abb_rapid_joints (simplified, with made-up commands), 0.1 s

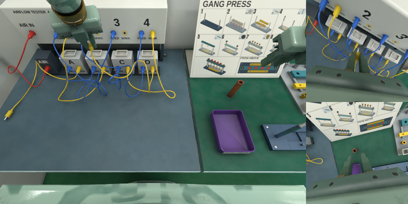R joints 129 75 -115 125 -124 89 -156, 466 -340 212, 35 0 -94, 0 -100 0, 26. L joints 118 40 -109 105 -124 91 -126, 554 204 203, 32 9 -94, 27 -96 0, 12. Torso joints 289. Base. Head 0 59. Camera 154 0 508, 51 0 -86, 0 -100 0
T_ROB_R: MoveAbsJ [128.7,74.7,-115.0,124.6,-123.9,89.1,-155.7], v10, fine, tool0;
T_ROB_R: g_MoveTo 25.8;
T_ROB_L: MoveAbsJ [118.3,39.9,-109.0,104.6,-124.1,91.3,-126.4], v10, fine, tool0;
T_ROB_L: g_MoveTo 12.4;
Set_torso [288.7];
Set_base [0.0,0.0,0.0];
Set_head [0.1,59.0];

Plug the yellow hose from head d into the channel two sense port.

T_ROB_L: MoveAbsJ [116.4,40.1,-108.8,99.0,-121.3,85.8,-138.5], v300, fine, tool0;
T_ROB_L: g_MoveTo 0.0;
Set_base [0.0,0.1,0.0];
